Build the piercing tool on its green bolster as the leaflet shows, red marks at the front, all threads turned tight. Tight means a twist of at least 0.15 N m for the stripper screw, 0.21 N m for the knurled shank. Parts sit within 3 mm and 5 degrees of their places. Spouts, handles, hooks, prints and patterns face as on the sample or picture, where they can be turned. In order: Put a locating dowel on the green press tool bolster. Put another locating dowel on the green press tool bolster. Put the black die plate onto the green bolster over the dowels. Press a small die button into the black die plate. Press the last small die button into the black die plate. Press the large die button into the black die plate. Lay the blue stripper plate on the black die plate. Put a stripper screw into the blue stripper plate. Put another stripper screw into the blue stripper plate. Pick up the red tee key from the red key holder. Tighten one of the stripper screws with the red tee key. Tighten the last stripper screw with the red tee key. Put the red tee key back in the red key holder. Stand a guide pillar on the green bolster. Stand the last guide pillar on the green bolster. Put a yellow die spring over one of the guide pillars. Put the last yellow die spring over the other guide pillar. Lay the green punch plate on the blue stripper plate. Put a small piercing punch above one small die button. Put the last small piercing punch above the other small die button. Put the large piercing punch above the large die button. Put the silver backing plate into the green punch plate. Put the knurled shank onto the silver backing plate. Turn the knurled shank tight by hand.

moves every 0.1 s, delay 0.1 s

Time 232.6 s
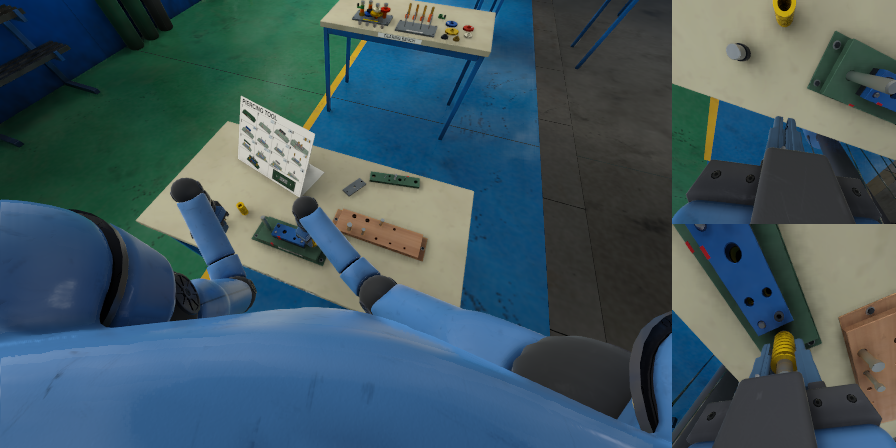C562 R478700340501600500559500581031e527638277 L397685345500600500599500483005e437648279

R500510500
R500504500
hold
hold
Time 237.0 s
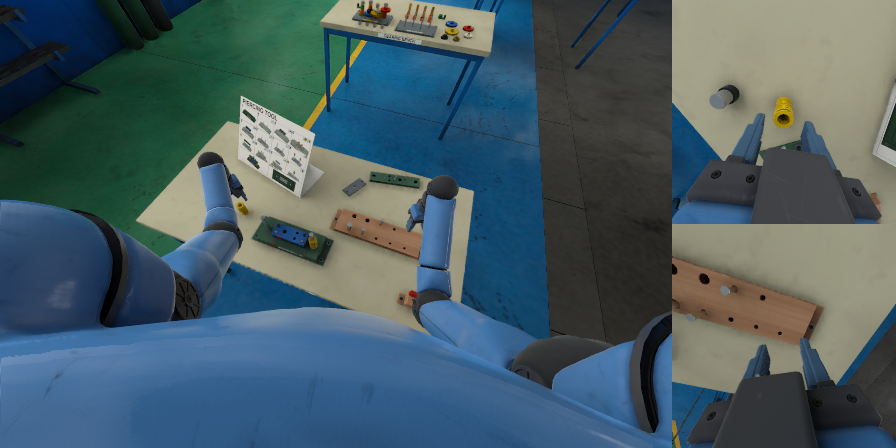C561 R573683346500600500599500513044e561646271 L397698384500600500579500562053e428631310

hold
L501500500
hold
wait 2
L500505500
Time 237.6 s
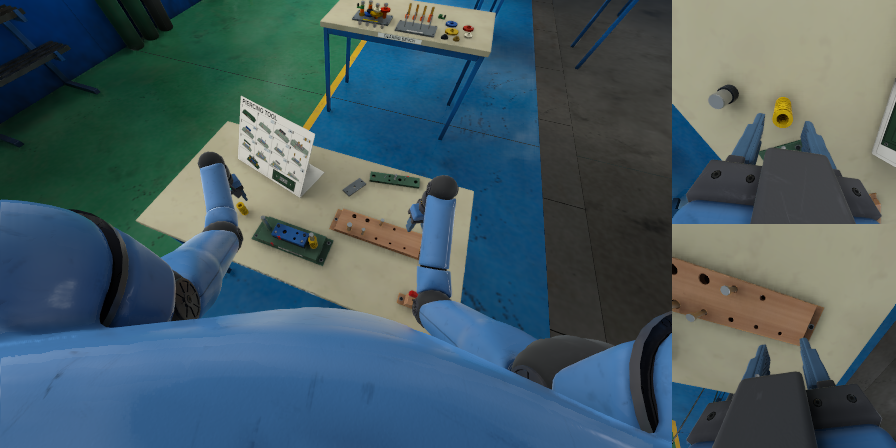C561 R573683346500600500599500513044e561646270 L397698384500600500579500561053e428631310

L500512500
L500520499
L499525499
L499522499
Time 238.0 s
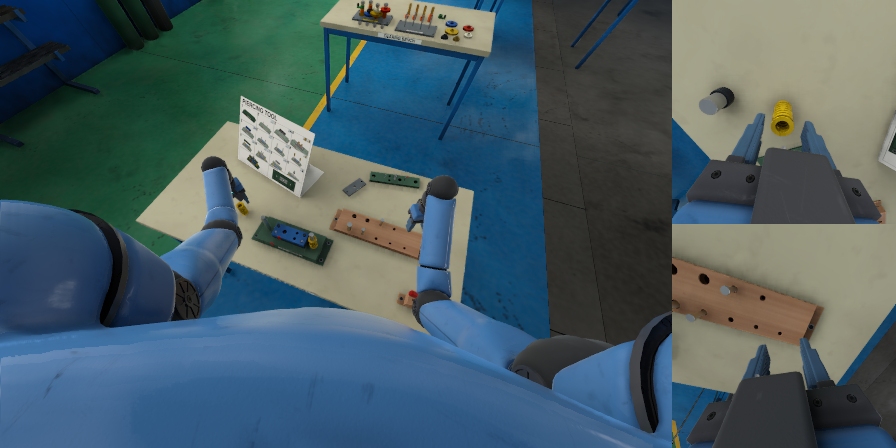C561 R573683346500600500599500513044e561646270 L397705384500600500579500561053e427630311

L500514499500500501472
L500507500
L501504500
L500501500
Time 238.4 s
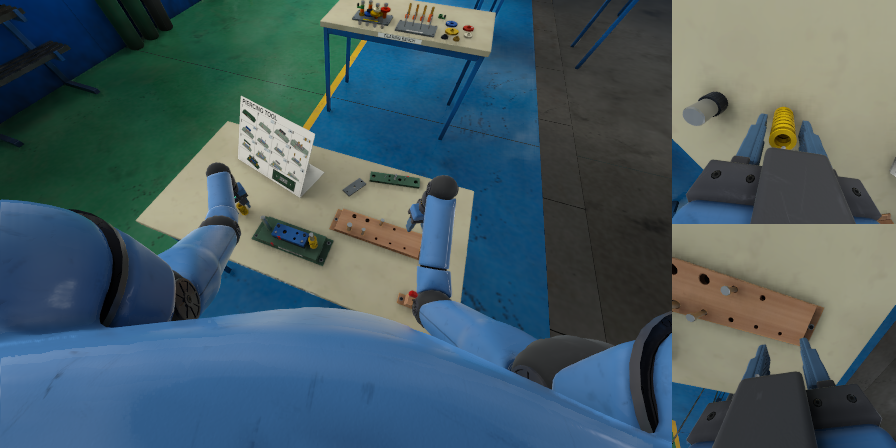C562 R573683346500600500599500513044e561646270 L397711383499600500579501562039e427628313

hold
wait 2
L500500499500500500493
L500500499500500500504
hold
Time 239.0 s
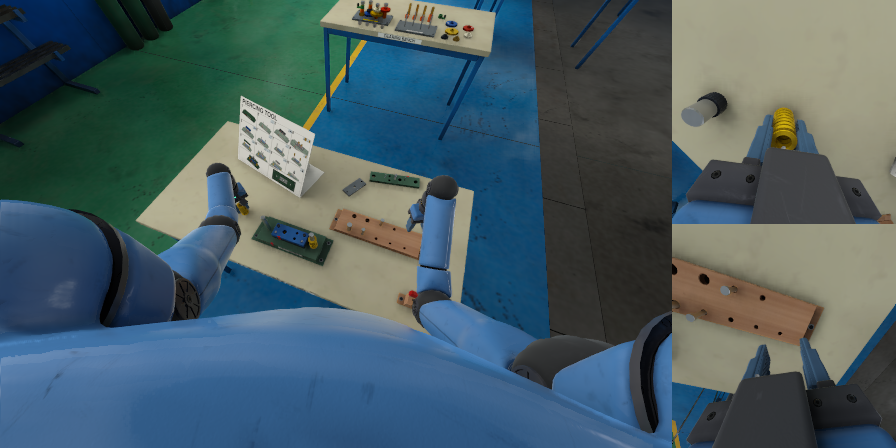C562 R573683346500600500599500513044e561646270 L397711383499600500579500561031e427628313

hold
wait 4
L500495500
L500488500
L501473504
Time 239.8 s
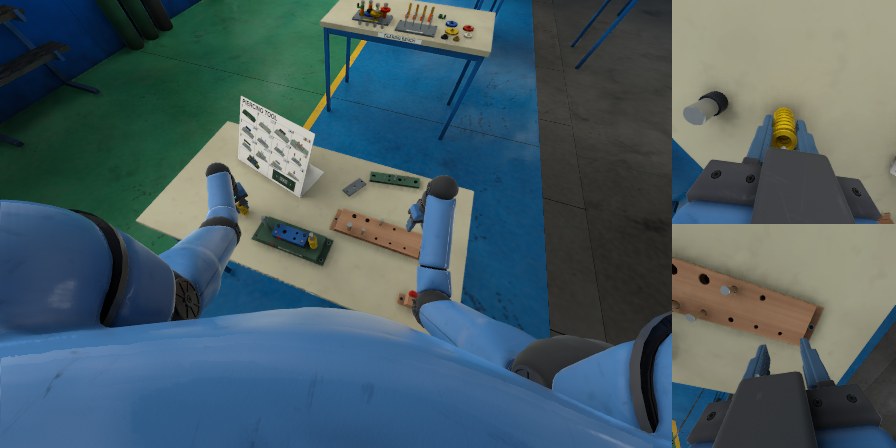C562 R573683346500600500599500513044e561646270 L397710383499600500579501562031e427628312

L502459507
L504448511
L505444513500499499500
L504445514
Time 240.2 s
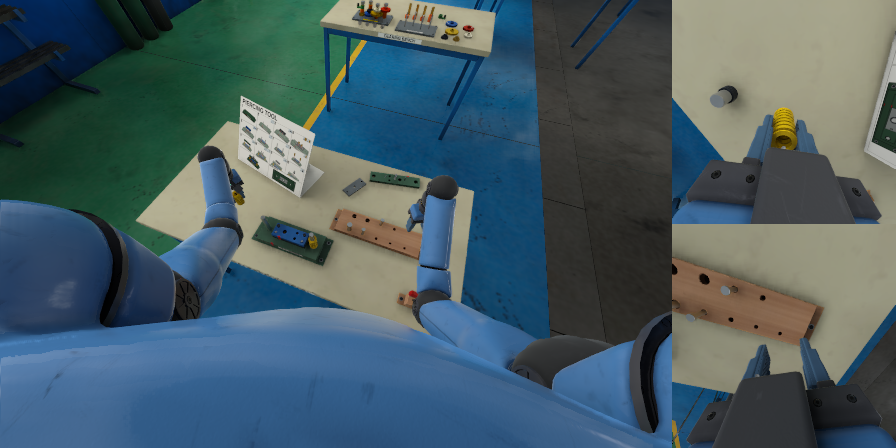C561 R573683346500600500599500513044e561646271 L398691387499600500579500562031e428629312

L504450513
L503463510499499500500
L502477506
L501489502
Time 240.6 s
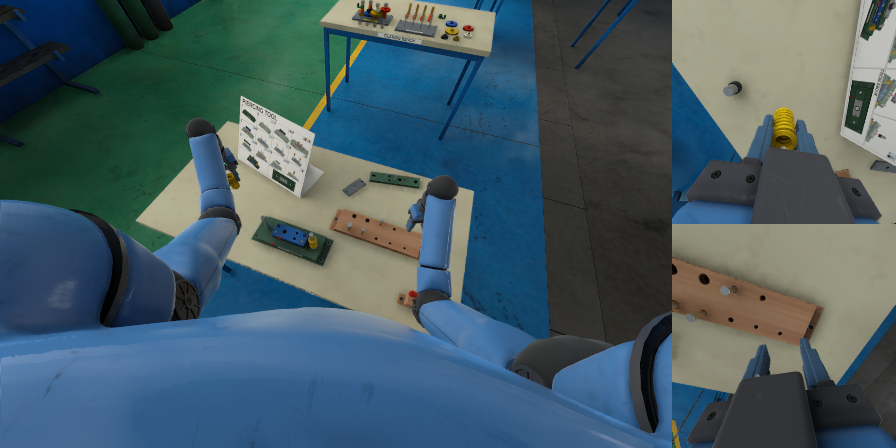C562 R573683346500600500599500513044e561646270 L400673392500600500578500563031e427625317

hold
L500499500
hold
hold
B496495500
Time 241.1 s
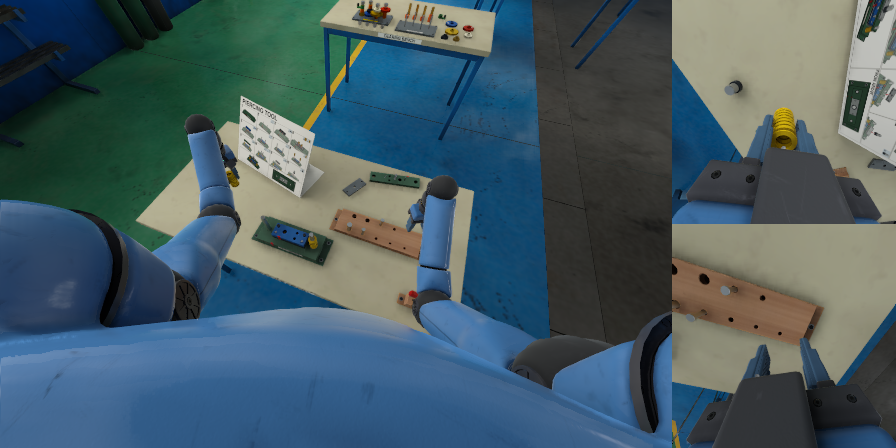C562 R573683346500600500599500513044e561646270 L400671392500600500578500563031e427624318

B490487500
B483478500
B477471500
B472465500
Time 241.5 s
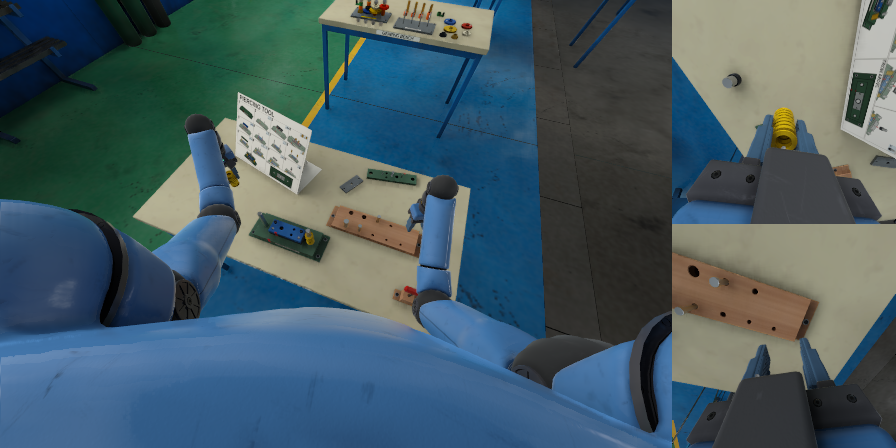C562 R574683345500600499599500513044e562646270 L400672391500600499578500563031e428623318

B469462500
B469462501
B471464501
B475468500
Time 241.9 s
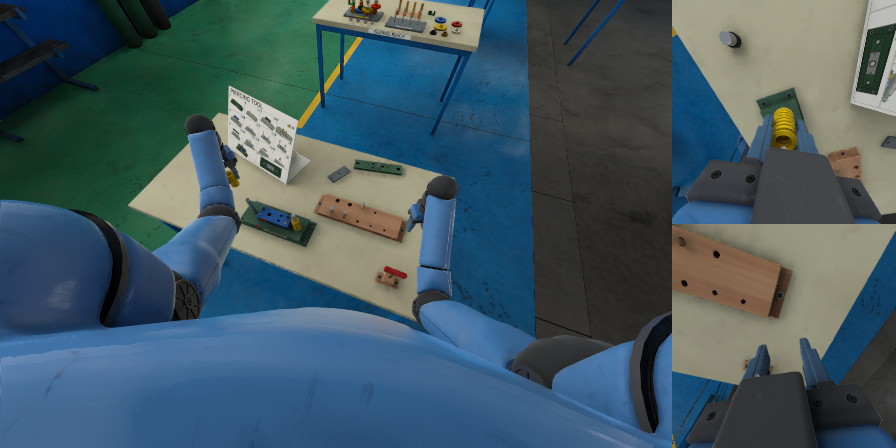C561 R573683347500600500599500513044e559646273 L399671393500600500578500563031e425624321

R498500502 B480474500
B486482500
B493491500
hold
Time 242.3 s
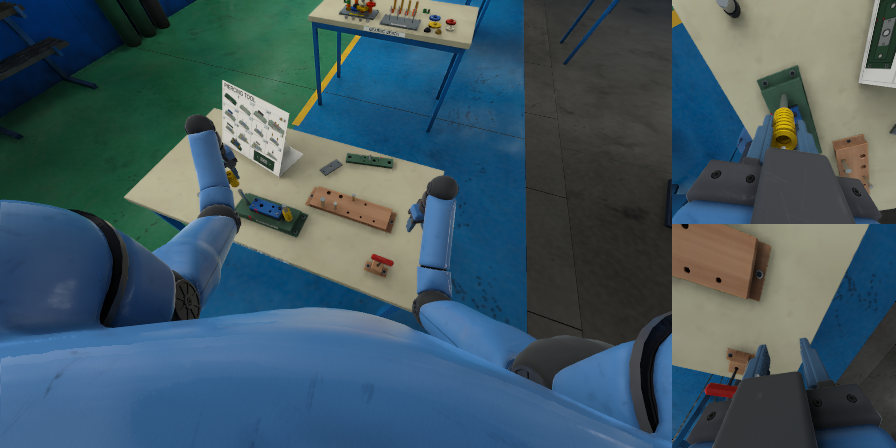C561 R573683347499600500599500513044e560646272 L399671393499600500578500563031e426624320

hold
hold
hold
hold
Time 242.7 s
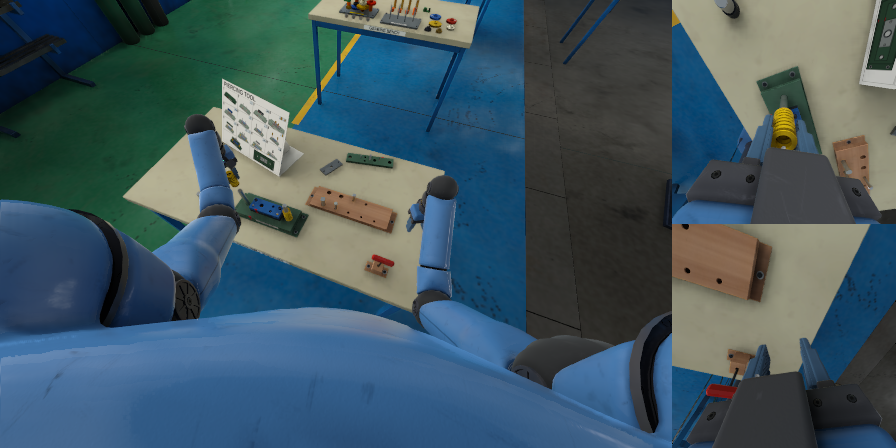C562 R574683346500600500599500513044e562646269 L400672392500600499578500563031e428623317

hold
hold
hold
hold
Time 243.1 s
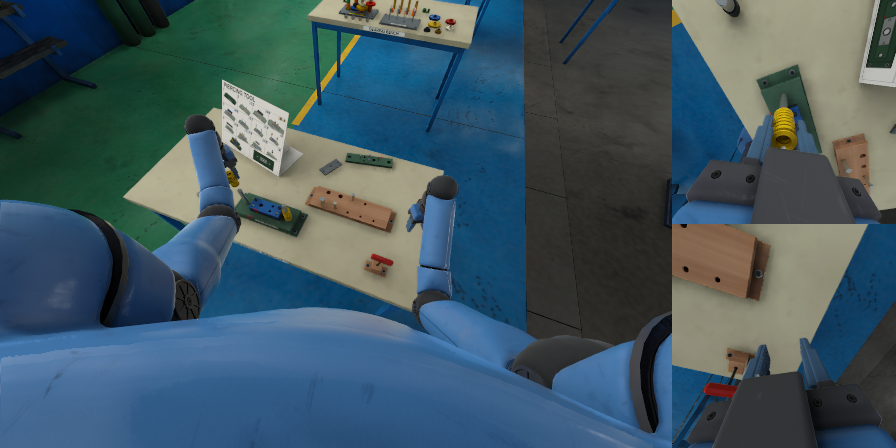C561 R573683346500600500599500513044e561646271 L399671393500600500578500563031e427624319

hold
L500502500
L501504499
L501504499
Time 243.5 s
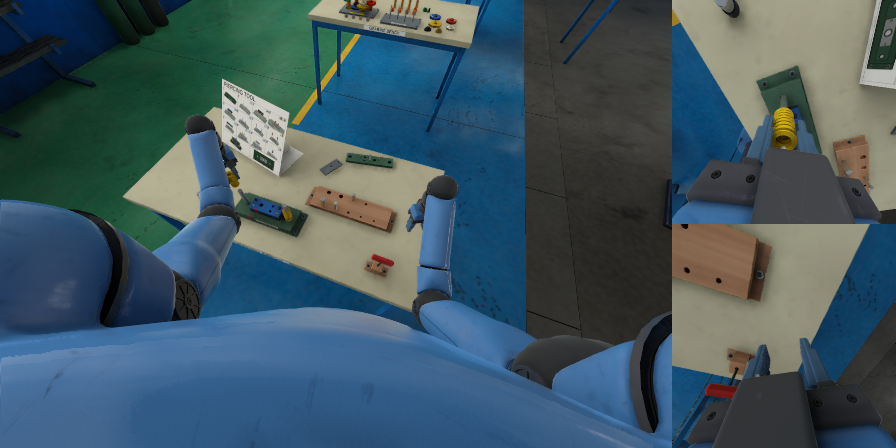C562 R574683346500600500599500513044e562646270 L400672392500600499578500563031e428624318

L501504500
hold
L500501500
hold
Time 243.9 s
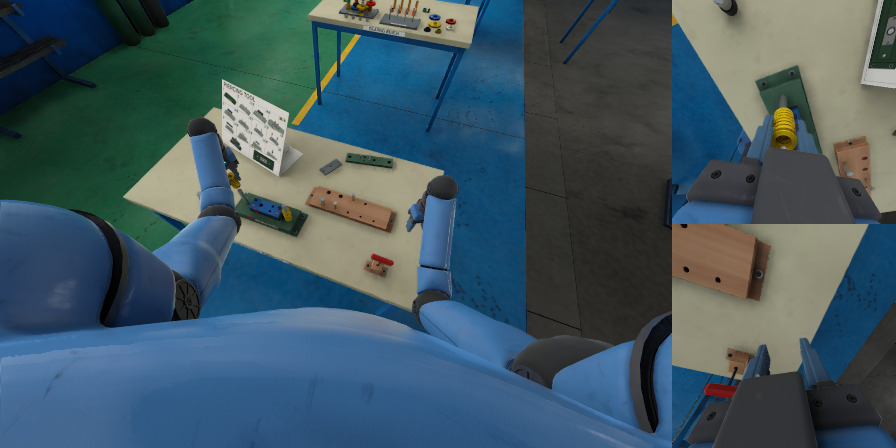C561 R573683346500600500599500513044e561646270 L400674393500600500578500563031e427624318

hold
hold
hold
hold
hold
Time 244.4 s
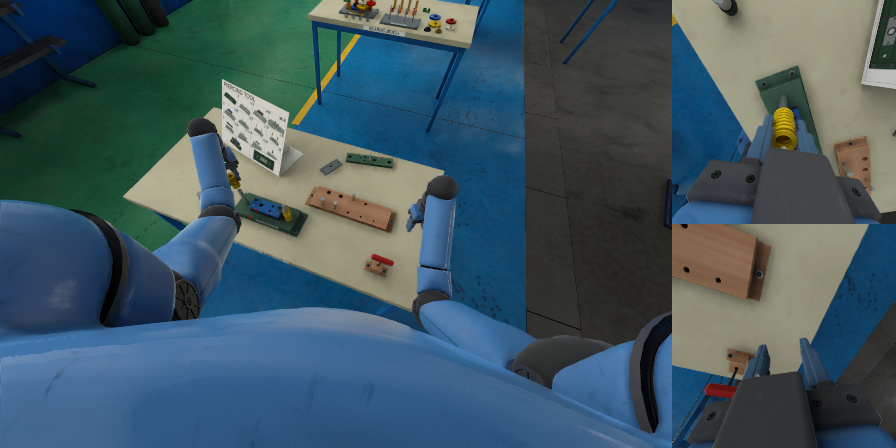C562 R573683346500600500599500513044e561646270 L400674392500600500578500563031e427624318

L501501498
L502504497
L503507495
L504509494
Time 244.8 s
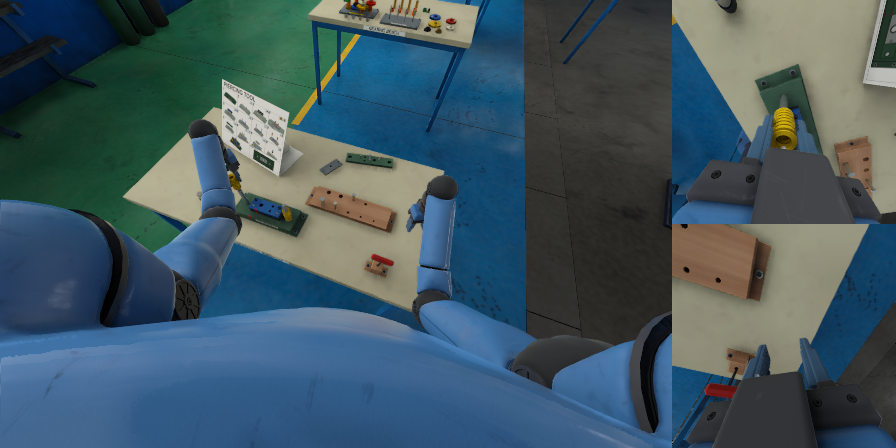C562 R573683346500600500599500513044e561646270 L400675392500600500578500563031e428625317

L503510496
L501511499
L500507500
hold
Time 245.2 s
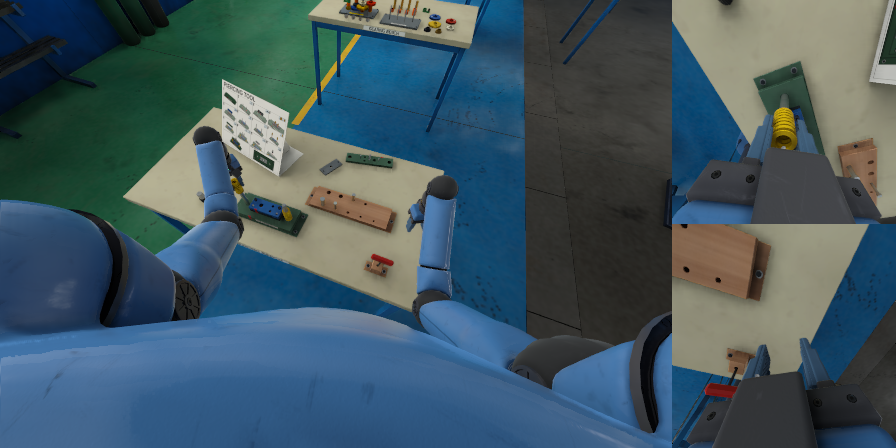C561 R573683346500600500599500513044e561646270 L401680390500600499578500563031e429626316

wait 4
L500499499
hold
L500499499
hold
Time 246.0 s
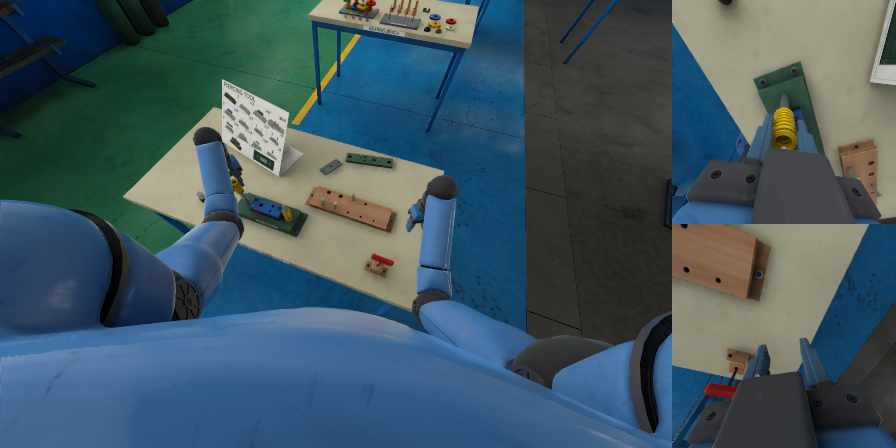C562 R573683346500600500599500513044e561646270 L401680390500600500578500563031e429627315

hold
L501505500
L501512500
L500521499
L500529499
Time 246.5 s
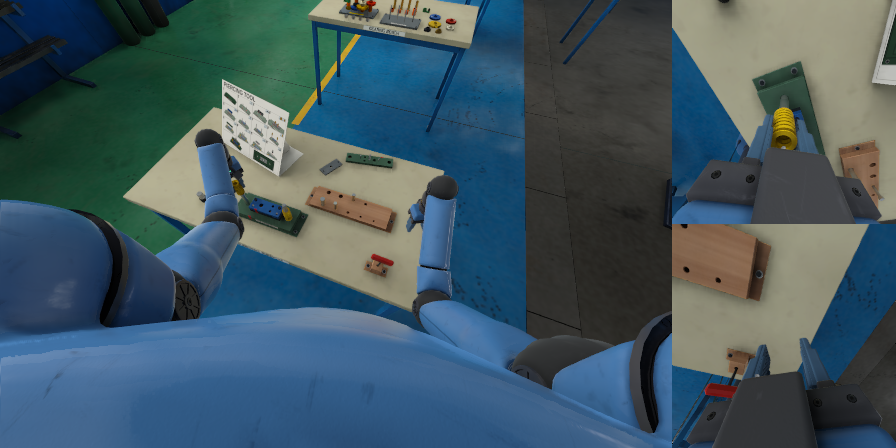C561 R573683346500600500599500513044e561646270 L401683390500600500578500563031e429627315

L500532500
L500531500
L500526500
L500520499
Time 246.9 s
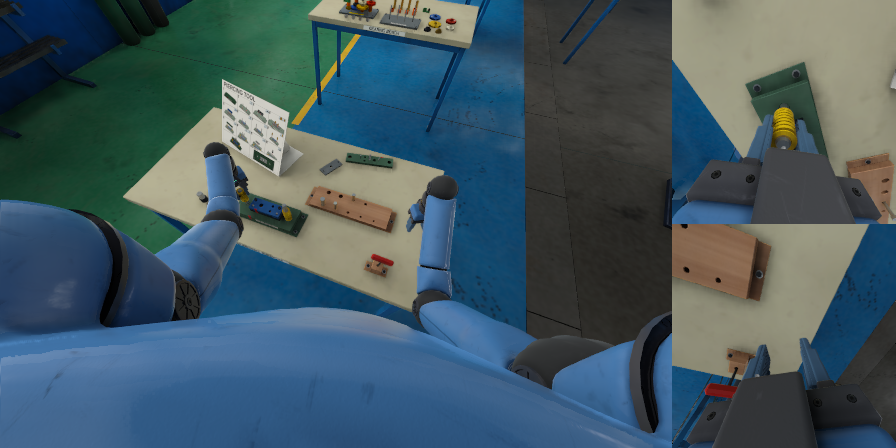C562 R573683346500600500599500513044e561646270 L401697390500600499578500563031e429626316

L500514500
L500509500
L500504499
L501503499
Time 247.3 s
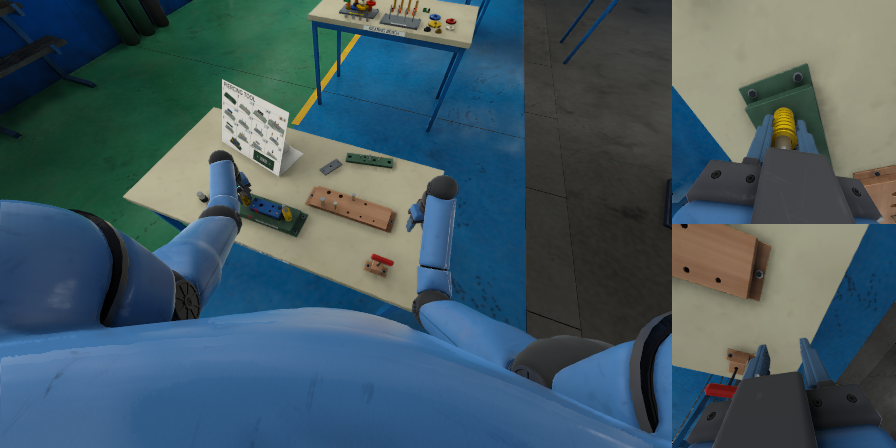C562 R573683346500600500599500513044e561646270 L401704390500600500578500563031e428624318

hold
hold
L501502499500500500513
L500500499
